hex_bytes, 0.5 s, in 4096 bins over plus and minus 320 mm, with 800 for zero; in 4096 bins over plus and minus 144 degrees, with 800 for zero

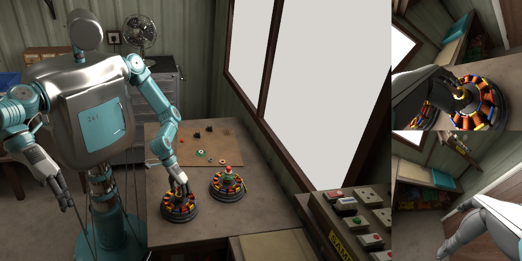R -344 523 513, 0 100 0, 79 0 -62, 96, tips 15 -12 123, 21 106 124, 4 106 125. L -50 868 863, 1 100 -1, -81 1 58, 29, tips 15 -25 124, 24 -69 125, 6 -68 125. Base. Camera 960, 1 54 84, 100 -2 0

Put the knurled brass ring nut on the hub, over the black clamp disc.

8008008008008008000008008008008008008008008008007FD80083F800800800DB2800800800800800800800800800800800800
